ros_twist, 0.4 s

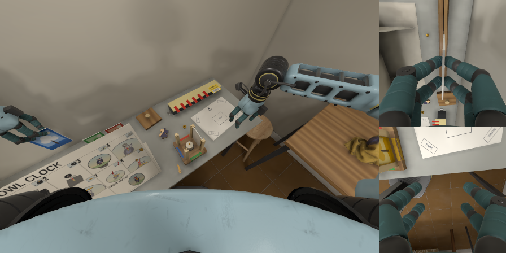R 412 -219 225, 0 0 -100, 49 -87 0, 60, tips 19 -38 131, 19 38 131, -19 38 131, -19 -38 131. L 320 546 265, 1 0 -100, 83 56 1, 0, tips 19 8 130, 19 -6 131, -19 -6 131, -19 7 131. Base. Head 0 60. Camera 119 1 670, 50 0 -87, 0 -100 0

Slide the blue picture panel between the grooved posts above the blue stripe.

right_twist: {linear: {x: 0.000, y: 0.000, z: 0.000}, angular: {x: 0.00, y: 0.00, z: 0.00}}
right_gripper: {position: 0.061}
right_thumb: {thumb_x: 0.000, thumb_y: 0.000, thumb_z: 0.000}
right_index: {index_x: 0.000, index_y: 0.000, index_z: 0.000}
right_middle: {middle_x: 0.000, middle_y: 0.000, middle_z: 0.000}
right_ring: {ring_x: 0.000, ring_y: 0.000, ring_z: 0.000}
left_twist: {linear: {x: 0.074, y: -0.129, z: 0.083}, angular: {x: 0.00, y: 0.00, z: -0.42}}
left_gripper: {position: 0.000}
left_thumb: {thumb_x: 0.000, thumb_y: 0.000, thumb_z: 0.000}
left_index: {index_x: 0.000, index_y: 0.000, index_z: 0.000}
left_middle: {middle_x: 0.000, middle_y: 0.000, middle_z: 0.000}
left_ring: {ring_x: 0.000, ring_y: 0.000, ring_z: 0.000}
cmd_vel: {linear: {x: 0.000, y: 0.000}, angular: {z: 0.000}}
head: {pan: 0.00, tilt: 0.00}
